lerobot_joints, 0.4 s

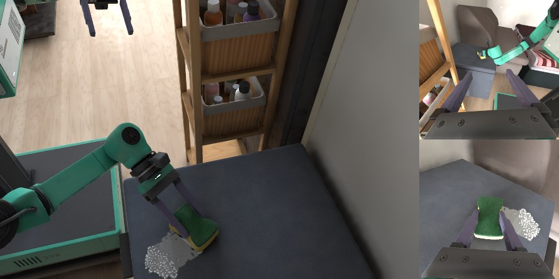R joints -7 43 -37 109 -28 -89 -74, 417 -362 543, 47 -70 -54, -83 -56 1, 46. L joints -18 43 12 123 -69 77 -57, 320 88 749, 8 -94 -34, -96 -16 21, 80. Torso joints 486. Camera 370 -694 1243, 15 61 -78, 97 -24 0
{"right_j1.pos": -7.1, "right_j2.pos": 43.3, "right_j3.pos": -37.5, "right_j4.pos": 109.2, "right_j5.pos": -28.1, "right_j6.pos": -88.5, "right_j7.pos": -74.4, "right_grip.pos": 57, "left_j1.pos": -18.4, "left_j2.pos": 43.0, "left_j3.pos": 11.7, "left_j4.pos": 122.8, "left_j5.pos": -68.5, "left_j6.pos": 76.6, "left_j7.pos": -57.4, "left_grip.pos": 100, "t1.pos": 486.2}

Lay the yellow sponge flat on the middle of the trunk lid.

{"right_j1.pos": -26.7, "right_j2.pos": 55.2, "right_j3.pos": -30.6, "right_j4.pos": 120.0, "right_j5.pos": -29.3, "right_j6.pos": -86.4, "right_j7.pos": -64.0, "right_grip.pos": 55, "left_j1.pos": -18.2, "left_j2.pos": 43.1, "left_j3.pos": 11.5, "left_j4.pos": 122.8, "left_j5.pos": -68.5, "left_j6.pos": 76.5, "left_j7.pos": -57.3, "left_grip.pos": 100, "t1.pos": 486.0}
